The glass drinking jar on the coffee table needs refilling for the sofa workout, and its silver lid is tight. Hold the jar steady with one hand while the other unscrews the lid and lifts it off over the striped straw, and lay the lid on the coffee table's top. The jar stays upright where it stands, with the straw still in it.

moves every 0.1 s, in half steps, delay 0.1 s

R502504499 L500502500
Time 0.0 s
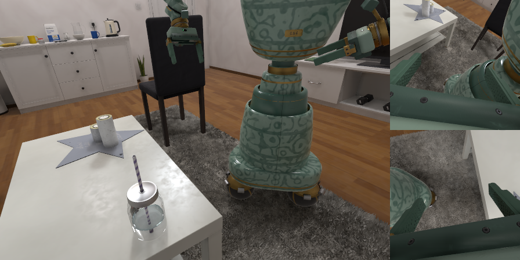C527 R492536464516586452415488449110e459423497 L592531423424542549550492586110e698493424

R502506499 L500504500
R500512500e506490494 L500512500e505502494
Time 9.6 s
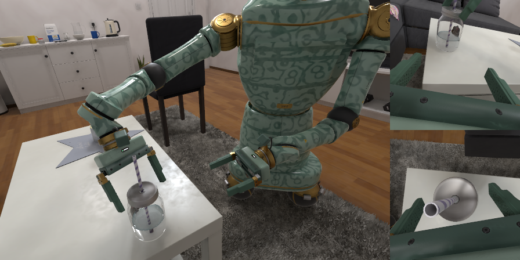C527 R464588346538587467435500424110e462543434 L511600370407519469469500595110e625587422

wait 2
R500500500500500500460
R500500500500500500460
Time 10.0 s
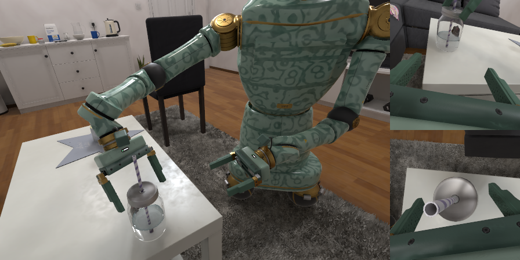C527 R464588346538587467435500424110e462543434 L511600370407519469469500595110e625587422

R500500500500500500463
hold
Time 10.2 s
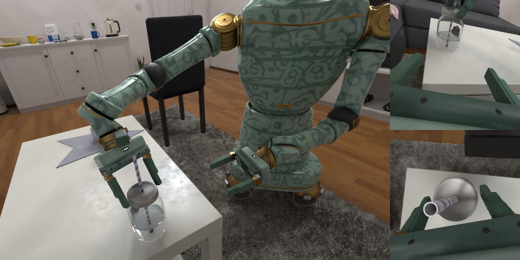C527 R464588346538587467435500424073e462543434 L511600370407519469469500595110e625587422

R503500501
R505496503
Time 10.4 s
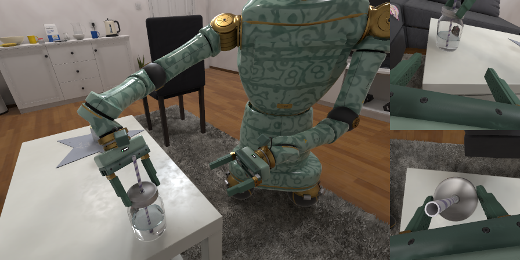C527 R464588346538587467435500424072e462543434 L511600370407519469469500595110e625587422

R510492505
R523490512
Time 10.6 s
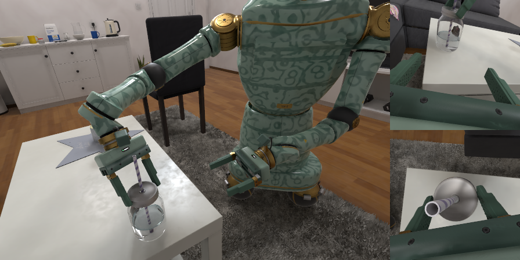C527 R464588346538587467435500424072e462543434 L511600370407519469469500595110e625587422

R533490517
R539490523
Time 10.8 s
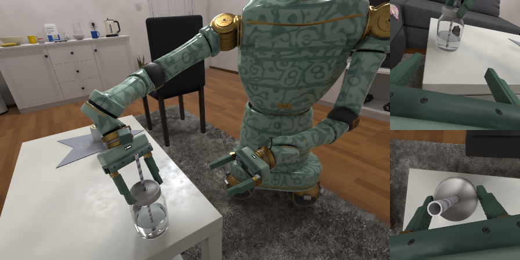C527 R468587348537587467435500424072e460542438 L511600370407519469469500595110e625587422

R544492526
R548496527
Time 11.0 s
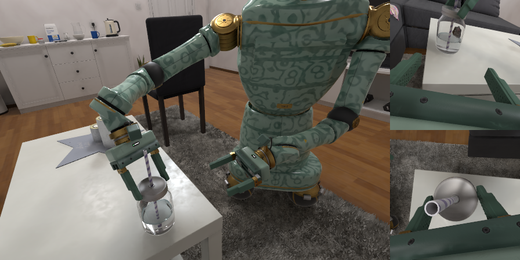C527 R472586350537587467435500424072e459542441 L511600370407519469469500595110e625587422

R548498525
R546496525
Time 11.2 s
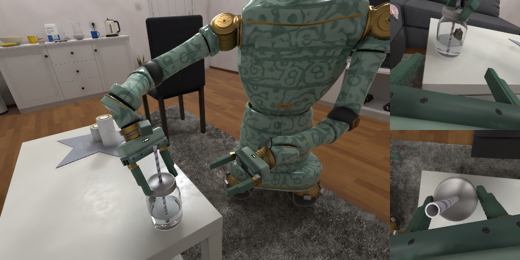C527 R477586353537587468435500424072e458542444 L511600370407519469469500595110e625587422

R546498525
R543498524
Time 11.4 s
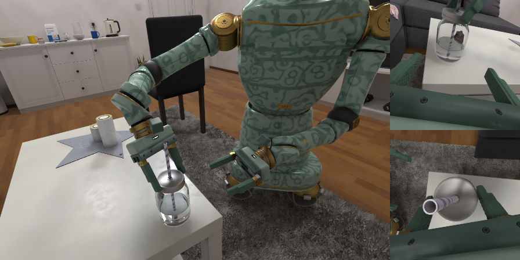C527 R481586355537587468435500424072e457542445 L511600370407519469469500595110e625587422

R538500521
R533500517
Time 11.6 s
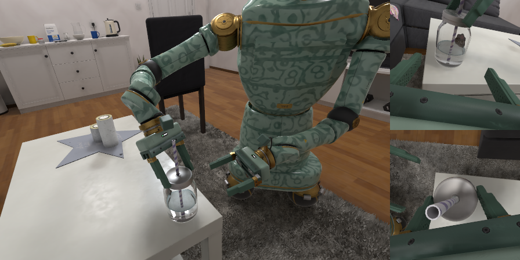C527 R487586358537587468435500424072e456542448 L511600370407519469469500595110e625587422

R526504515
R516506510
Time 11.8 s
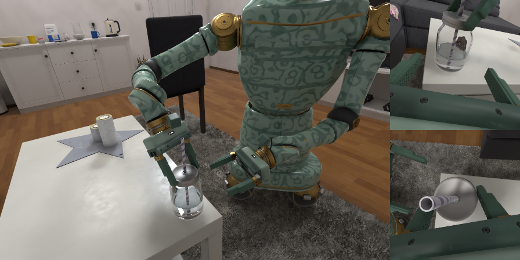C527 R490587360537587468435500424072e456542449 L511600370407519469469500595110e625587422

R508506506
R503504503
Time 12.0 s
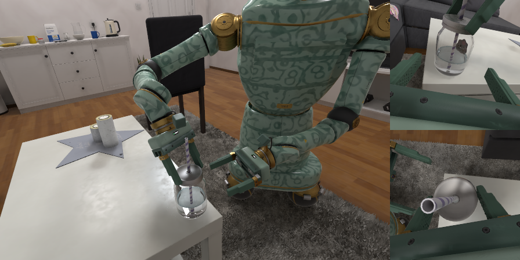C527 R492587360537587468435500424072e456542449 L511600370407519469469500595110e625587422

hold
hold
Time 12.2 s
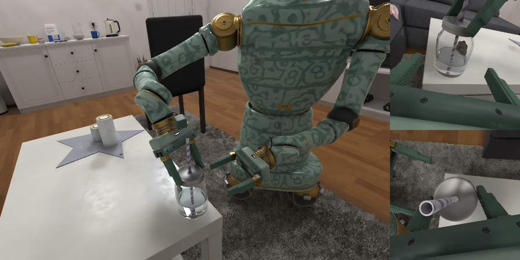C527 R492588361537587468435500424072e456542449 L511600370407519469469500595110e625587422

hold
hold
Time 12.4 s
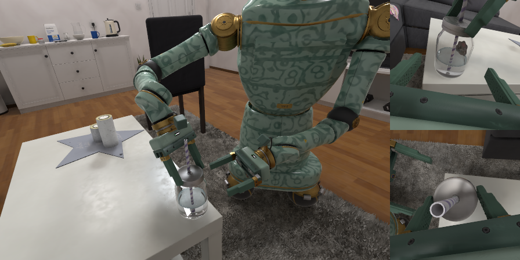C527 R492588361537587468435500424072e456542449 L511600370407519469469500595110e625587422

hold
R502496499
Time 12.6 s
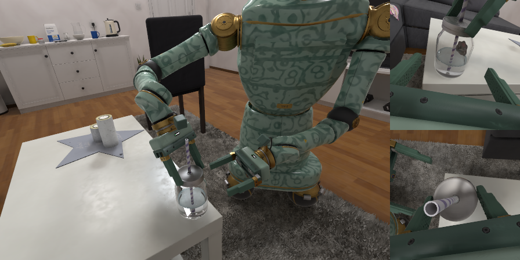C527 R492588361537587468435500424072e456542449 L511600370407519469469500595110e625587422

hold
hold
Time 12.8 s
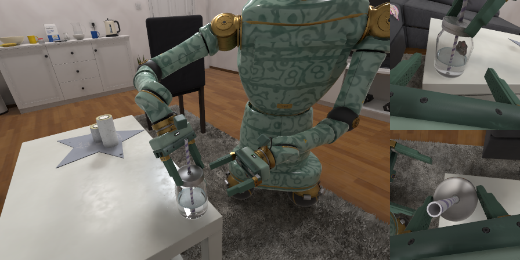C527 R492588360537587468435500424072e456542449 L511600370407519469469500595110e625587422

hold
L479510492499500503500
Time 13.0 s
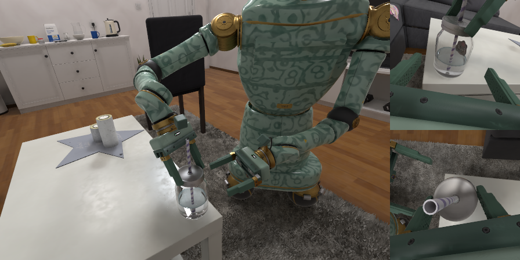C527 R492588360537587468435500424072e456542449 L511600370407519469469500595110e625587422

L458516486497502505500
L440518483498502507500
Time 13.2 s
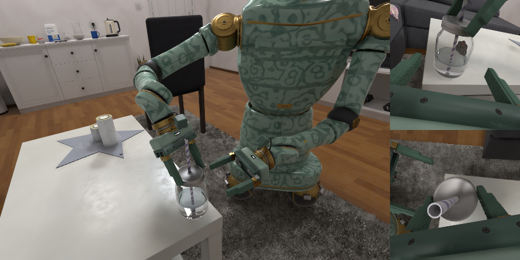C527 R492588360537587468435500424072e456542449 L509601369407518469468500595110e624586420

L433520481498500507500
L441518479
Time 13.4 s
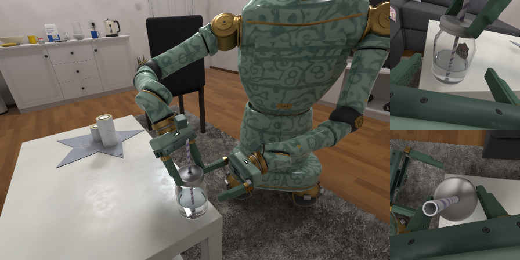C527 R492588360537587468435500424072e456542449 L503603367406516470469500595110e620582411

L451516478
R501498502 L459514482
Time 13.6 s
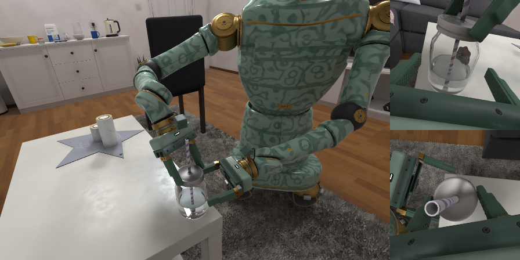C527 R492588360537587468435500424072e456542449 L496604365406514469469500595110e613574401

L466510486
R499498503499500498500 L474508489
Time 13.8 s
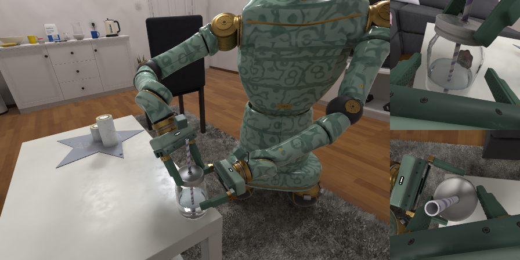C527 R492588360537587468435500424072e456542449 L491605363406514469469500595110e602565399

L481506491
hold
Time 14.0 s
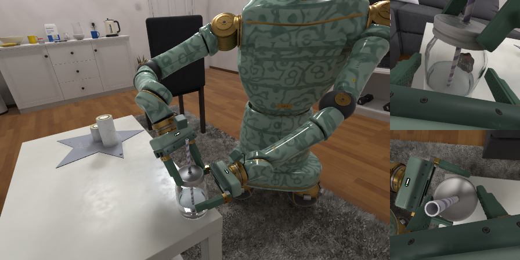C527 R492588360538587468435500424072e456542449 L489606362406514469469500595110e600564400

hold
hold
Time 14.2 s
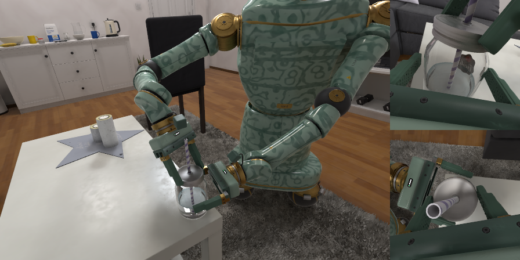C527 R492588360538587468435500424072e456542449 L488606362406514469469500595110e598563401

hold
hold
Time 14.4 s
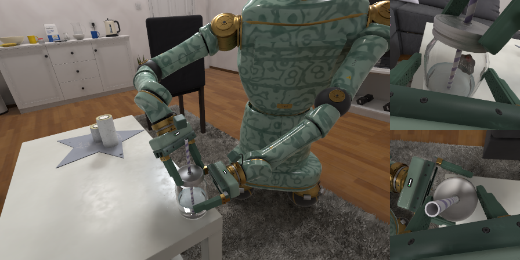C527 R492588360538587468435500424072e456542449 L488606362406514469469500595110e598563401

L495506497498500501460
L495506497498500501460
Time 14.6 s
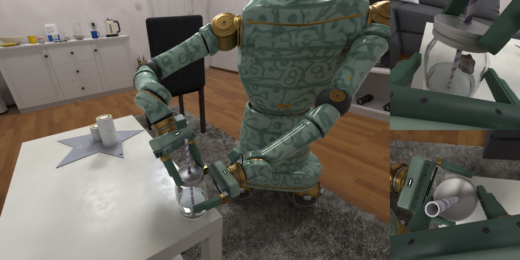C527 R492588361538587468435500424072e456542449 L488606362406514469469500595110e598563401

L495504497500500500460
L496504499500500500490
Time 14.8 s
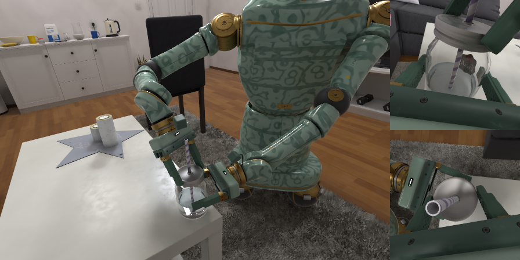C527 R492588361538587468435501424072e456542449 L488606362406514469469500595087e598562401

R502498499498496501500 L496504499500500500490
R502498499498490501500 L496504499500500500490
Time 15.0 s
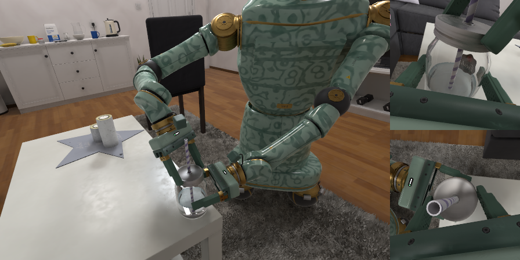C527 R492588361538587468435501424072e456542449 L488606362406514469469500595087e598562401

R502498499498482501500
R503498501498472501500
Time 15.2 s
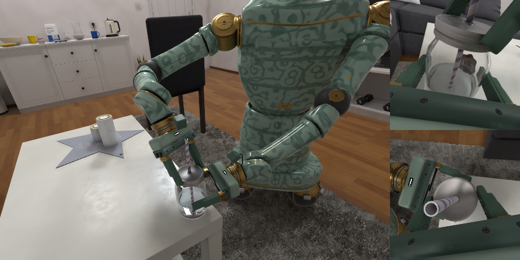C527 R492588360538587469436501423072e457542449 L488606361406514468467500595087e598563401

R503498503498462501500
R503498503497456499500
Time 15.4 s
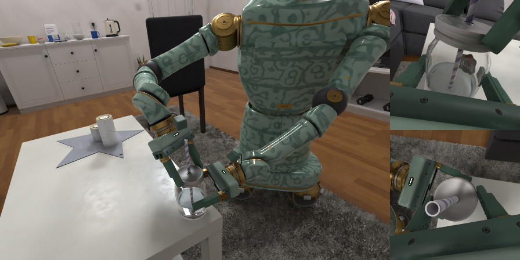C527 R492588360540587471441501419072e457543447 L488606361407514465465500594087e597563403

R503498503499454498500
R503498503500454500500
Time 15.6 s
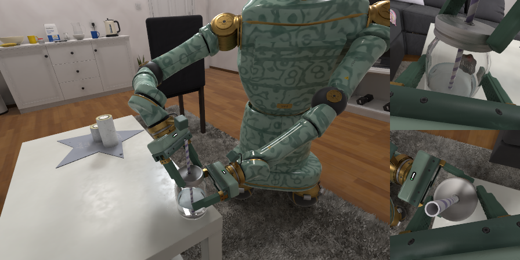C527 R492588361544587477453500412072e458543445 L488606361407514465465500594087e597563403

R503498503498456501500
R501498504499458498500
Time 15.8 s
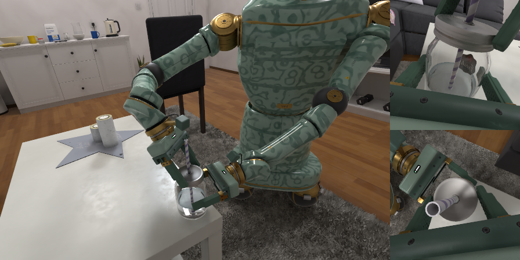C527 R492588361547587484467501406072e459544442 L488606361407514466466499594087e597563402

R501498502500458500500
R503498501498460501500
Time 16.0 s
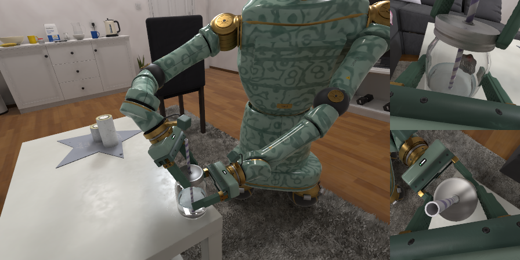C527 R492588361549587492483501402072e461544438 L488606362406514468468499595087e598563401

R500498500498462501500
R500498500500464500500
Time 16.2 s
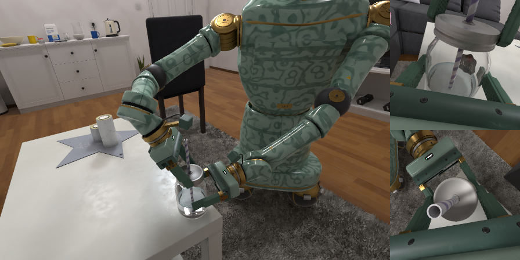C527 R493588362550587501502500400072e463544432 L488606362406514469468499595087e598563401

R500498500500464500500
R501498502500462500500
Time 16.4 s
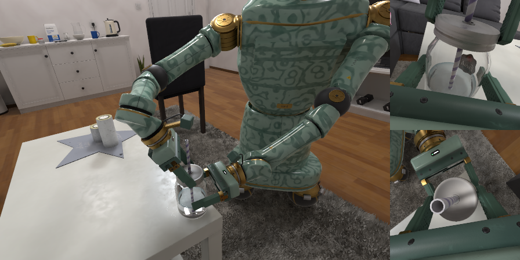C527 R492588362550586508516500401072e465543429 L488606362406514469468499595087e598563401

R501498502500462500500
R500498500500464500500e519494467
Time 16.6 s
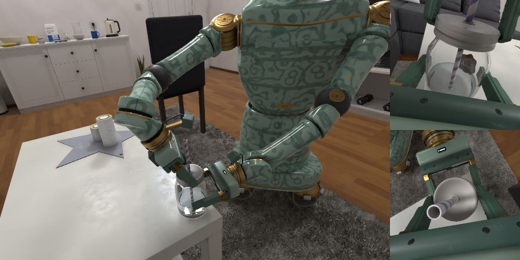C527 R492588362548586514527500404072e466543427 L488606362406514469468499595087e598563401

R498498501500464500500
R498500501500462500500
